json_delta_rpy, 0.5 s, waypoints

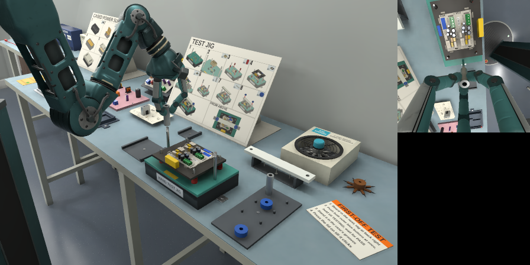R 305 223 184, -2 -4 -100, -99 -11 2, 11, tips 0 -13 151, 13 7 152, -12 7 151. Base. Camera 427 -644 567, -4 88 -46, 100 4 -1

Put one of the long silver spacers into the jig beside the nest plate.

{"arm": {"position": {"x": -0.8, "y": 0.3, "z": -41.5}, "rotation": {"roll": -0.2, "pitch": 0.1, "yaw": 0.0}, "grip": 0.00, "thumb": {"thumb_x": 0.0, "thumb_y": 15.5, "thumb_z": -8.5}, "index": {"index_x": -24.0, "index_y": -14.0, "index_z": -17.1}, "middle": {"middle_x": 22.0, "middle_y": -11.0, "middle_z": -14.0}}}
